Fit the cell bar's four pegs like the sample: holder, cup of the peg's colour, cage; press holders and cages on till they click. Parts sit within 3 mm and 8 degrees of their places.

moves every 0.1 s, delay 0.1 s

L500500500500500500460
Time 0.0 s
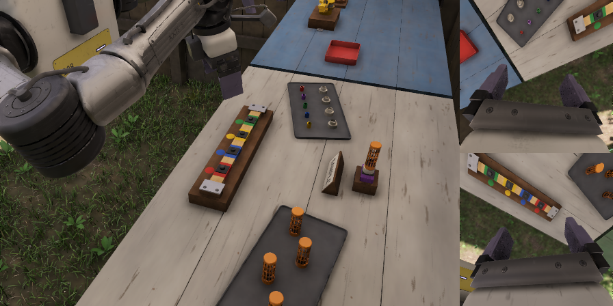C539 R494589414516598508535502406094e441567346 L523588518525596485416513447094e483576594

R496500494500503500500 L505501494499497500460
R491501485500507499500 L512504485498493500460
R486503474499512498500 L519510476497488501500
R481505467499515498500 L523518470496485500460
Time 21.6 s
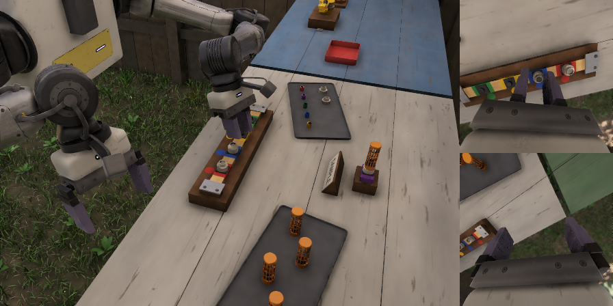C539 R454606347523595479434500425094e372577321 L505629428524594477432500427032e511604516

L539494539500492500500
L539500539500491500500
L539502539500491500500
L540504539501491500500
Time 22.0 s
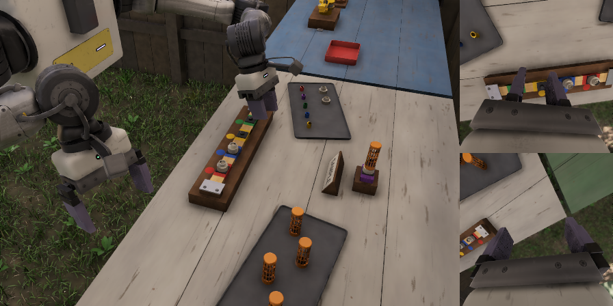C539 R454606347523595480434500425094e372576321 L521627444527594480441499419037e512600532

L540505540501491500500
L540506539500491500500
L540506539500491500500
L539508539500491500500
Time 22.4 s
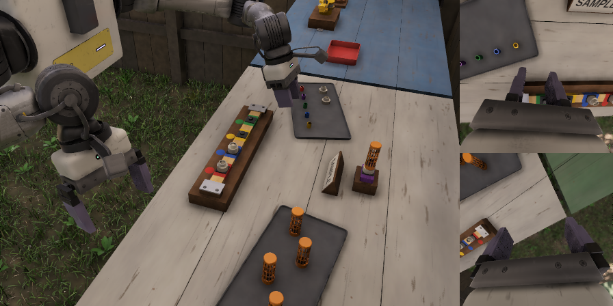C539 R454606347523595480434500425094e372576321 L538629461529594484452499412037e509599546

L539509539500491500500
L539510538500491500500
L539511538500491500500
L538513538500491500500
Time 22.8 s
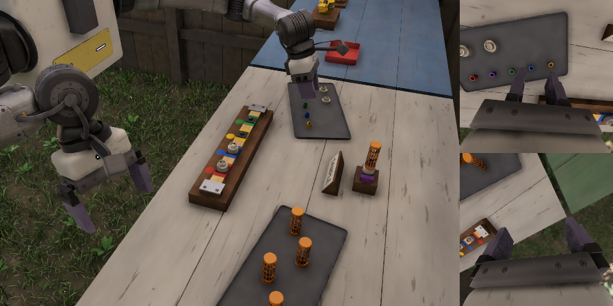C539 R454606347523595480434500425094e372576321 L554633478530595488464499407037e506599556

L537515537500491500500
L533516533500493500500
L527517527501494500500
L518516518501496499500
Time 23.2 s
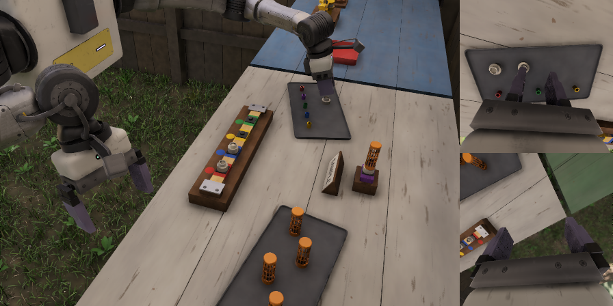C539 R454606347523595480434500425094e372576321 L569639492531595491475499403037e504600560

L510514510500497499500
L504508504
hold
hold
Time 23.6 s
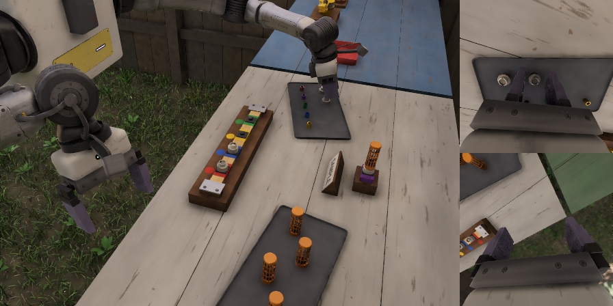C539 R454606347523595479434500425094e372576321 L573644496531595493479500402037e504601561

hold
L500500500
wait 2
L500504500
L499508500500500500490
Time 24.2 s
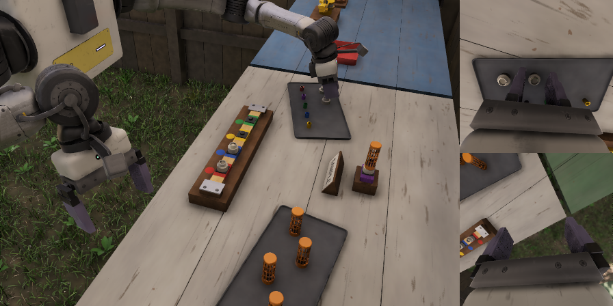C539 R454606347523595479434500425094e372576321 L573644496532595493479500402037e504601561

L499510500
L500507500
L500504500
hold
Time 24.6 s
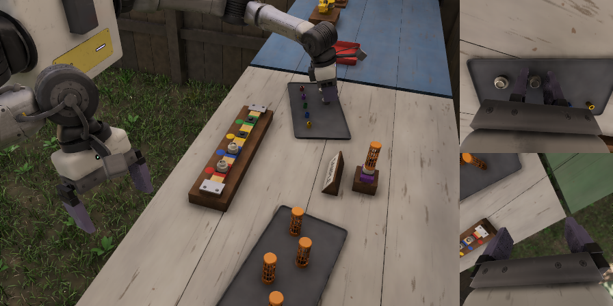C539 R454606347523595479434500425094e372576321 L573647496532595493479500402027e503603560

hold
L500500500500500500494
hold
hold
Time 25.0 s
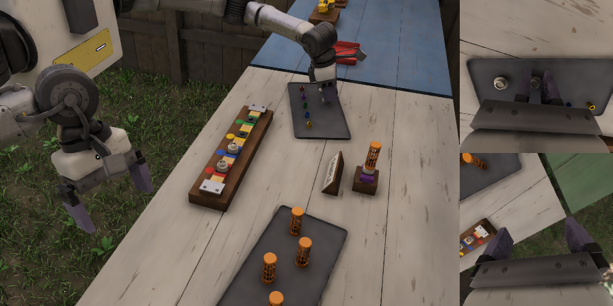C539 R454606347523595479434500425094e372576321 L573648496532595493479500402021e503603560

L500501500
L500502500500500500488
hold
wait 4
L494492495500501500500
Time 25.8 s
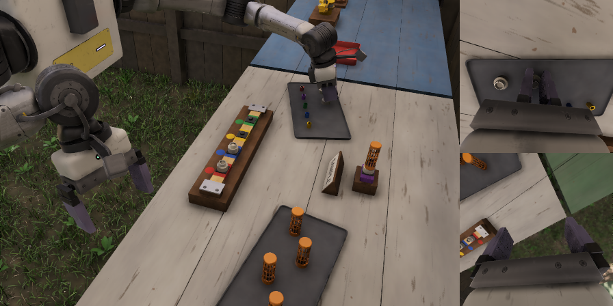C539 R454606347523595479434500425094e372576321 L573648496532595493479500402015e503603560

L487483489500503500500
L477477480500505500500e502490502
L468479473500507500500
L461481468500508500500
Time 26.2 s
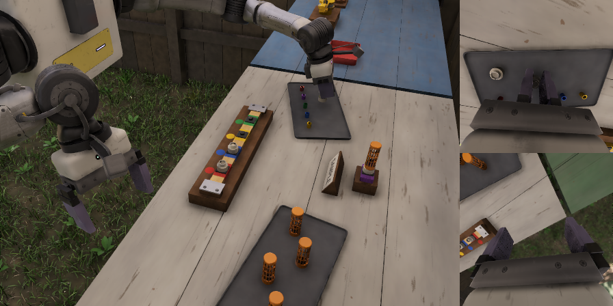C539 R454606347523595480434500425094e372576321 L567642492532594491475500403015e504601561

L458484465500508501500
L458486464500509501500
L457488463500509501500
L457490463500509500500
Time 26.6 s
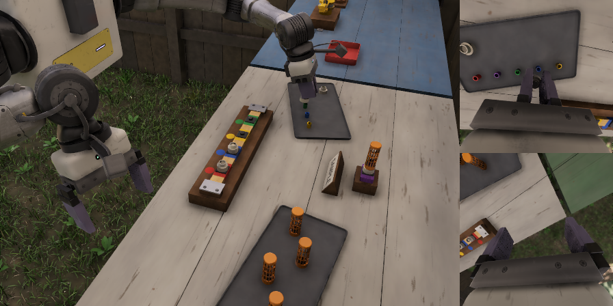C539 R454606347523595479434500425094e372576321 L550635478530595488463500407015e505600558

L457491464500509500500
L456493463500509500500
L456495463500509501500e508501472
L456497463500509501500
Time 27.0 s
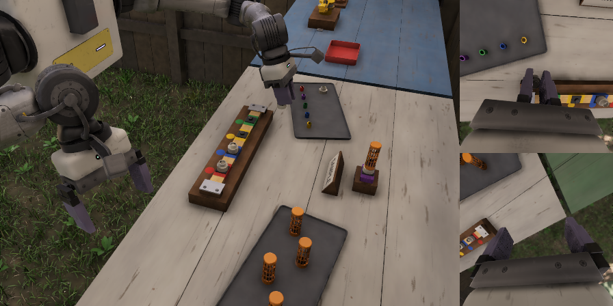C539 R454606347523595479434500425094e372576321 L532631462529594484452500412015e508601549

L457499464500509500500
L460503467500509500500
L466507472500507500500
L478510482500504500500
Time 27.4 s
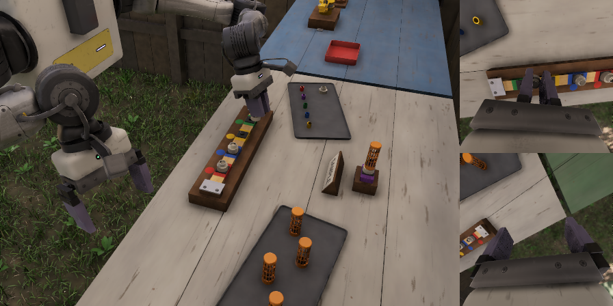C539 R454606347523595479434500425094e372577321 L514631447526595481441500420015e510603536

L488511490500503501500
L495507496
L499502499
hold
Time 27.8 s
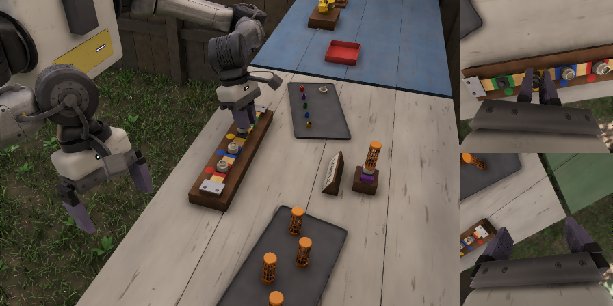C539 R454606347523595479434500425094e372577321 L508634442524595480437500423015e510605530

hold
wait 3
L500502500
L500504500
L500505500
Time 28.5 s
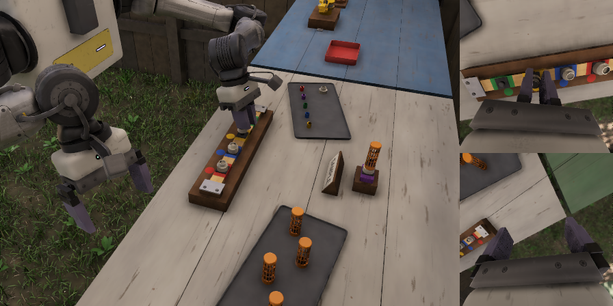C539 R454606347523595479434500425094e372577321 L508635442525595480437500422015e510606530

L500506500
L500507500
L500508500
L500510500
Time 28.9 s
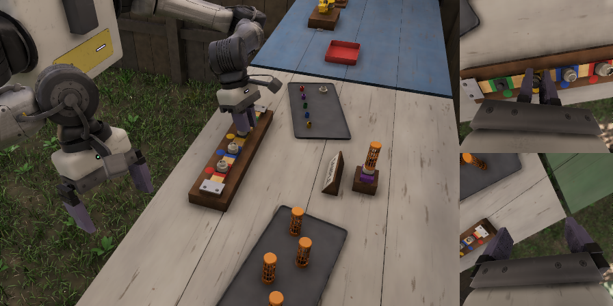C539 R454606347523595479434500425094e372577321 L508636442524595480437500423015e510607531

L500513500
L500515500
L500515500
hold
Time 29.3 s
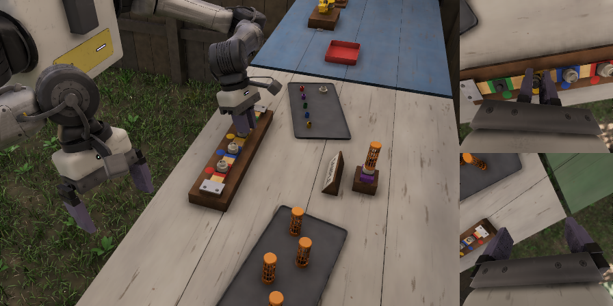C539 R454606347523595480434500425094e372576321 L508638442524595479437499423015e509607531

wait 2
L500509500
L500504500
L500500500
L500497500
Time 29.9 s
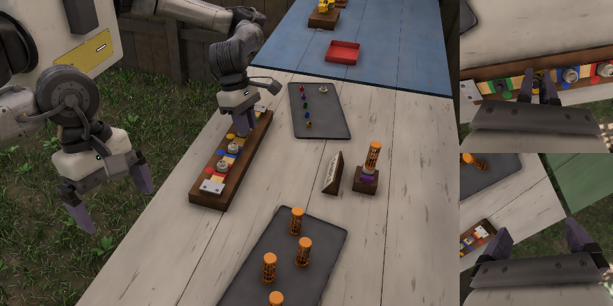C539 R454606347523595479434500425094e372577321 L508638442524595479437499423015e509607531

hold
L500496500
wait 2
L500498500500500500510
L500500500500500500508
